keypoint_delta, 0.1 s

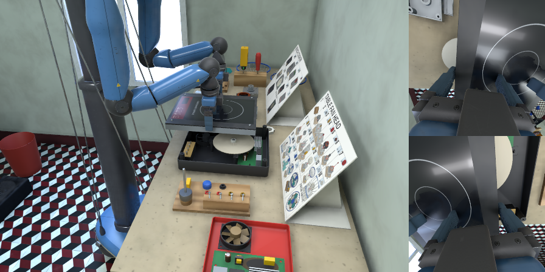R 11 590 1060, 2 99 15, -16 15 -98, 94. L 43 591 1256, -3 99 -16, -15 -16 -98, 94. Base. Camera 742, -1 53 85, 100 3 0

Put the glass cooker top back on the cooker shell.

R502517515504495506505502507 L500517498499497497499501496 B500500500
